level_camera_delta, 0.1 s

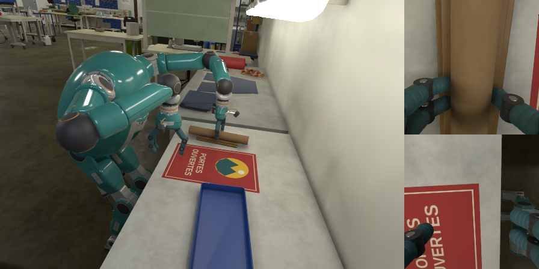R -86 448 704, 0 100 -1, -99 0 15, 79, tips 0 -49 146, 12 48 146, -12 48 146. L 120 517 979, -1 100 0, -25 0 -97, 37, tips 0 27 145, 12 -27 146, -12 -27 146. Base. Camera 554, 4 47 88, 100 -8 0

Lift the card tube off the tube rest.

R500500500500500500501t500499500i500501500m500501500 L499477499500499500485t500490497i500507498m500507498 B500500500
